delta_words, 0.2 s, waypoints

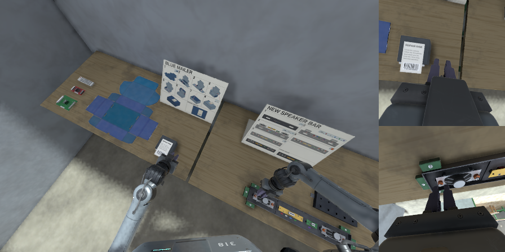R 414 878 -68, -19 90 -39, 90 0 -45, 13. L -83 772 130, 27 82 51, 88 0 -47, 16. Base. Head -4 68. Camera 946, 0 93 38, 100 0 0

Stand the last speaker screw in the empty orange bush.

R right 18 up 10 away 13 tipaway 9 cw 2 tipright 4 open 9 L right 0 B500500500
